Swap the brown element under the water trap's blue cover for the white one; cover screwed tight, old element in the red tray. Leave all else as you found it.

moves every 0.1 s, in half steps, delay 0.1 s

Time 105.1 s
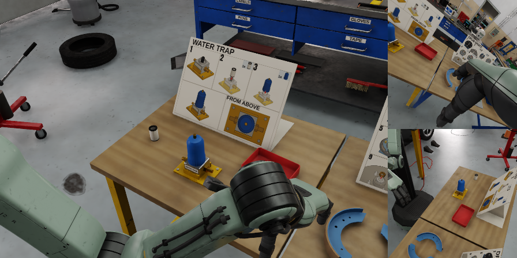C539 R535648348500600500568500573115t519487648i527625649m505626650r484626645e455647333

hold
R500494500
R500482500e500482500
R500466500e498464500
R500454500e500454500
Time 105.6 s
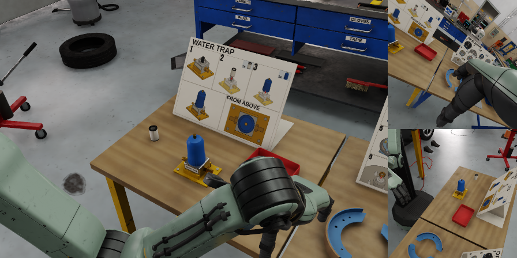C539 R535643348500600500568500573115t519487648i527625649m505626650r484626645e455643333

R498448500e504454500
R498450500e504456500
R500458500e502458500
R500462500e500460500
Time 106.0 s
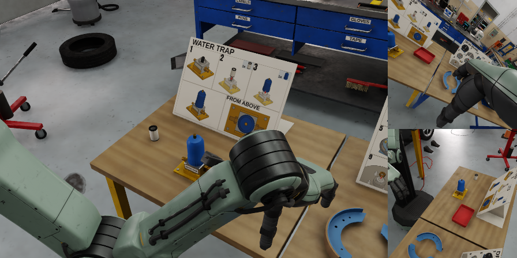C539 R535633348500600500568500573115t519487648i527625649m505626650r484626645e456633333

R500464500e498462500
R500476500e492468501
hold
hold
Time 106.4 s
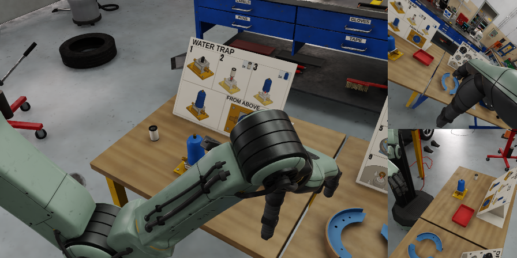C539 R535627348500600500568500573115t519487648i527625649m505626650r484626645e455627333

hold
hold
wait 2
Ri501500500r500494501
Ri502500500m501500500r500468498
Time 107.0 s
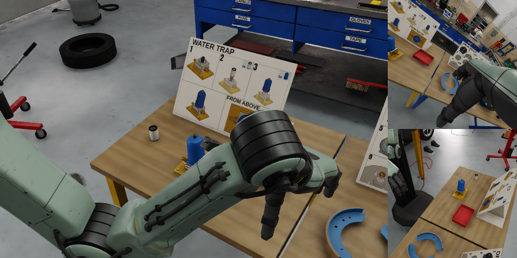C539 R535628348500600500568500573115t519487648i527625649m505626650r484626645e455627333

Ri503500500m502500500r501430472
Rm503500500r503431442
Rr506461442
Rr503490465
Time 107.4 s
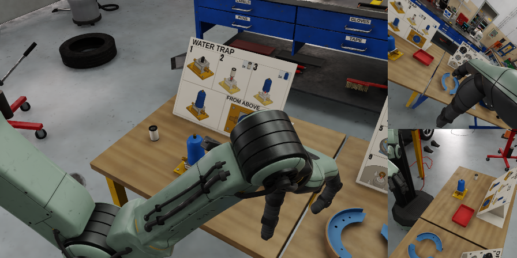C539 R535628348500600500568500573115t519487647i530625649m508626650r487551604e455627333

Rr500498489
Rr500500494
R496500506t500503501i500495501m500497500
R489500521500504500500t500506501i500491501m500494500
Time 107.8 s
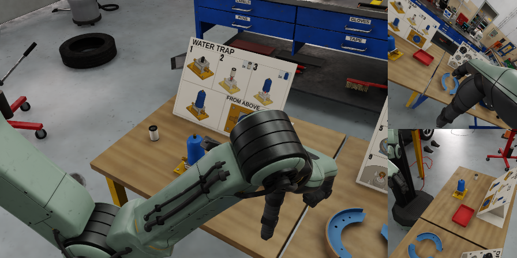C539 R535628348500600500568500573115t519487647i530625649m508626650r487548581e454627334

R483500539500510500500t500509501i500489500m500491500
R474500562500514500500t500510500i500490500m500490500
R465504577500518500500t500510500i500490500m500489500
R462508587500520500500t500510500i500490500m500489500
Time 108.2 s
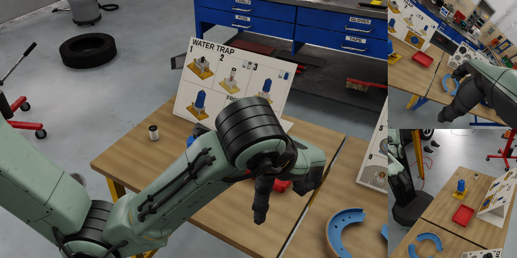C539 R531628359500600500574500567096t520498649i530611650m508615650r487549580e449631340

R460510591500520500500t500511500i500496500m500489500
R458512591500518500500t500505500i501496500m500495500
R458516589500518500500t500504500i501496500m500495500
R460518589500518500500i500499500m500499500
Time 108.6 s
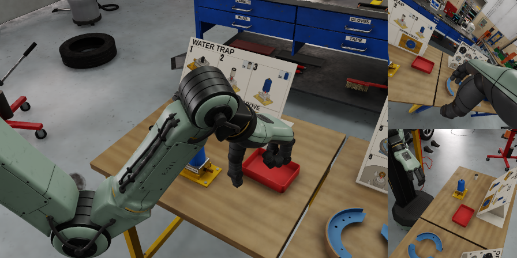C539 R522630378500600500583500555076t520508649i531604650m508604650r487549580e439635350

R460520591502518500500t500513500i499495500m500493499r500500498
R462524591502520500500t500501500i500499500m500498500r500499500
R462526589500520500500t500504500i500497500m500497500
R460528587500518500500t500496500i500501500m500502501r500500501
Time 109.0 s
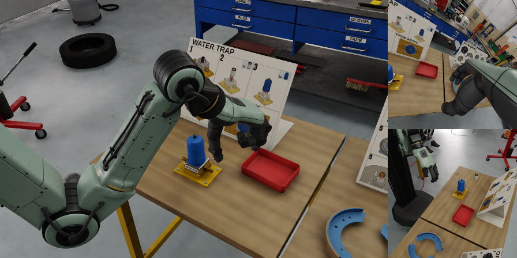C539 R513635398500600500591500542066t520514649i531600650m508599650r487548579e430637357

R460532587502518500500i500501500m500501500
R462534587502518500500
R462536585500518500500
R462536585500520500500
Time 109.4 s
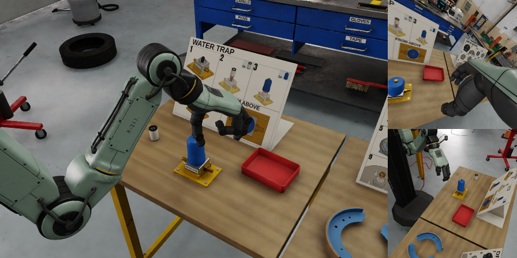C539 R504642417500600500596500528069t520512649i531600650m508600650r487549580e424638363

R464538585502520500500
R466540583502518500500
R465540577500518500500
R469536566500518500500
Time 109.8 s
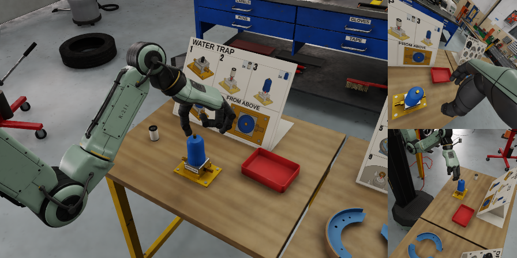C539 R496651436500600500599500513069t520512649i531601650m508600650r487549580e421637370

R476530556502518500500
R481526543502520500500
R486520533500518500500
R489514521500512500500
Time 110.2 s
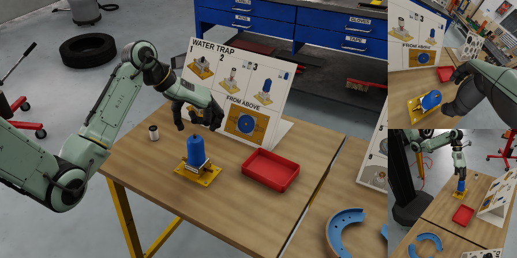C539 R491658447500600500600500498069t520512649i531601650m508600650r487549580e421635376

R493506515502506500500
hold
R500500500500500500500
hold
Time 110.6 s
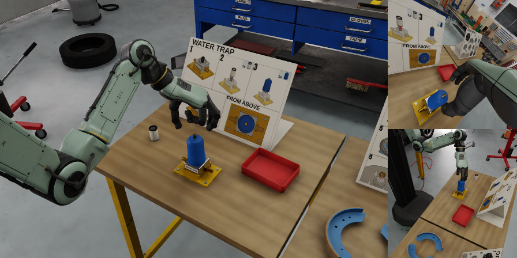C539 R490659450500600500600500494069t520512649i531601650m508600650r487549580e421634378

hold
R498518502500516500500
R496538504500532500500t500505500i500498500m500498500r500500499
R496556506500536500500t500501500i500499500m500499500r499500500
R498564504500536500500t500504500i500498500m500498500
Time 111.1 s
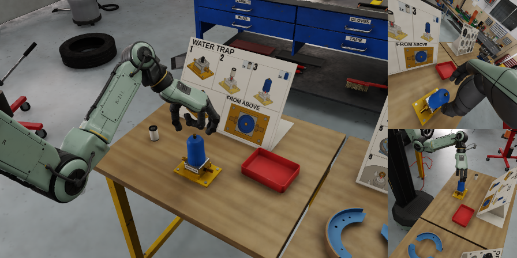C539 R490665450500600500598500479067t520514649i531600650m508600650r487549579e421633381

R500558500500536500500t500499500r500500501
R500546498500536500500t500501500
R500532500500534500500t500504500i500496500m500496500
R500520500500532500500t500508500i500492500m500492500
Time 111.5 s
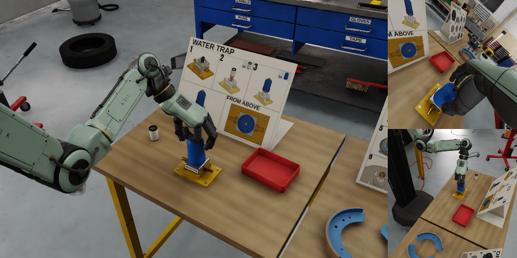C539 R490677450500600500588500452065t520515649i531599650m508598650r487549580e423631386

R500510502500520500500t500510500i500490500m500489500
Rt500511500i500489500m500489500
Rt500500499i500499500m500499500r500500499
Rt500506498i499497499m500497498r500500497
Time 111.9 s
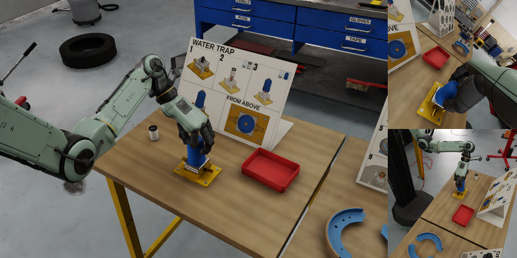C539 R490679450500600500581500442048t520523649i531590651m508590651r487549580e424629388

Rt501517496i499493498m500493497r500500496
Rt501523495i499489498m500489497
Rt501521496r500500496
R500500498500490500500t501523495i499486498m499486497
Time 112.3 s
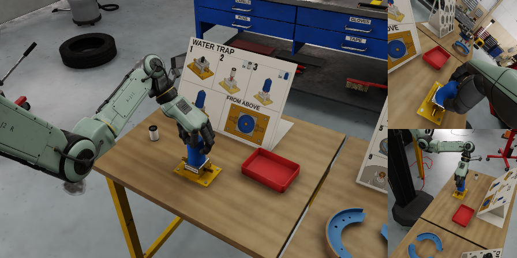C539 R490679451500600500582500442046t520525648i531590650m508591649r487549576e424629388

R502500498500476500500r500500497
R502500498500452500500r500501497
R500500498500428500500m501488497r500501497
R500500498502420500500t496524495r500501497
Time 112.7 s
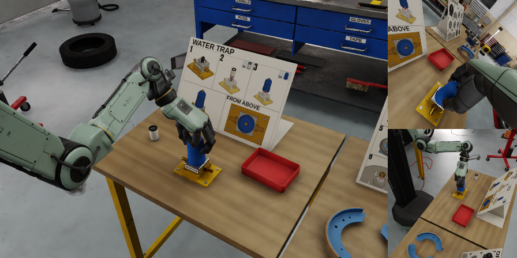C539 R490679450500600499594500465045t524525648i531589650m506588650r487549572e420634379

R500500500502420500500r500501497
R500500500502424500500
R502502498502430500500
R502502498502434500500i498489498r500501498
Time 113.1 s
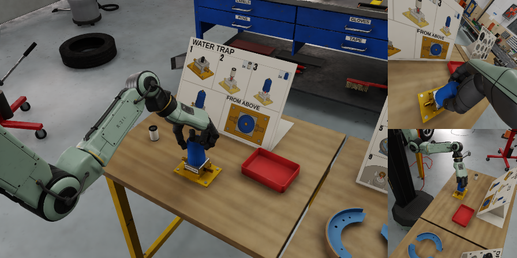C539 R490679450499600500597501523045t520524649i532587650m508589650r487550569e417639367

R502500498502434498500
R502502498500436500500
R502502500500438500500
R502500500502438500500
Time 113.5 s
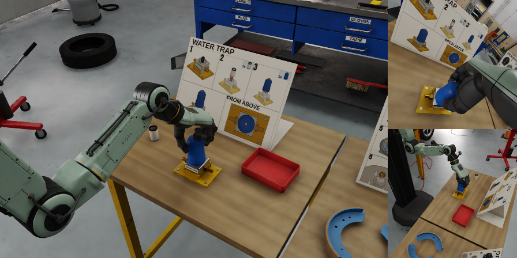C539 R489679450500600499575501566045t520524649i531587650m508589650r487551567e417639362

R502500500502438500500
R504502500502438502500
R504502500500436502500
R504500502500434500500
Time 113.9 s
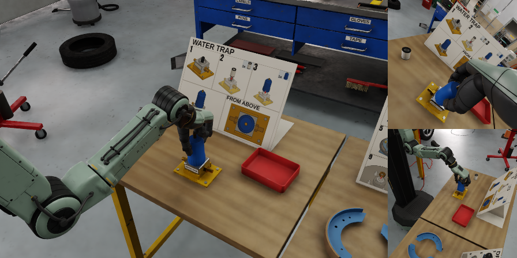C539 R489679450500600500536500593045t520524649i531587650m508589650r487551567e423638363

R504500502500430500500
R504502502500428502500
R504502502500424502500
R504500502500420502500
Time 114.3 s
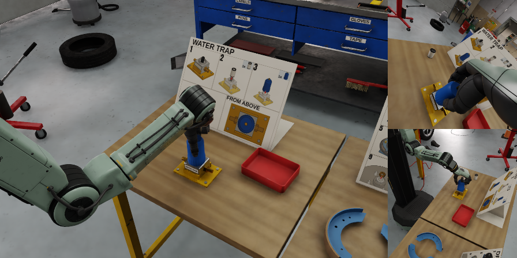C539 R489679450501600500483501599045t520524649i531587650m508589650r487551567e435633369

R504500504500418502500
R502502504500416502500
R502500504500416502500
R502500504498418502500
